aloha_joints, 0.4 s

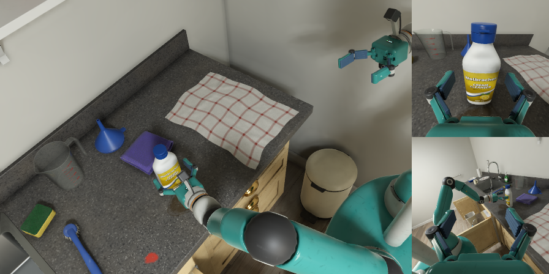R joints 17 -21 126 69 80 85, 329 -132 387, 34 94 -7, 90 -34 -26, 96. L joints 16 31 117 148 49 -3, 657 268 131, 97 -20 -14, -20 -98 0, 96. Torso joints 545. Camera 136 543 999, 47 -40 -79, -75 -65 -12
[0.281, 0.535, 2.034, 2.583, 0.860, -0.050, 1.00, 0.298, -0.365, 2.194, 1.200, 1.404, 1.491, 1.00, 0.545]

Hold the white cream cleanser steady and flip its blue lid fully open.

[0.249, 0.617, 1.909, 2.602, 0.815, -0.040, 1.00, 0.298, -0.364, 2.194, 1.200, 1.405, 1.491, 1.00, 0.546]
